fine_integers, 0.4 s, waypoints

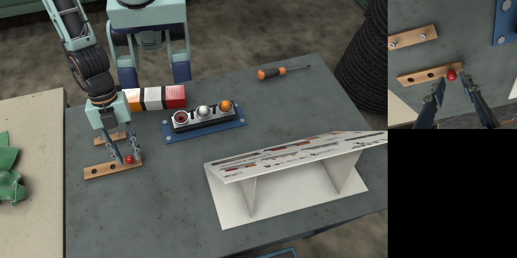R 582 -53 57, 40 7 -91, -17 99 0, 37. Camera 908 128 720, -50 2 -86, 10 99 -4
58207,-5311,5742,-2297,27160,512,3685

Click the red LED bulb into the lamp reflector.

58168,-5324,4841,-2298,27163,497,3682
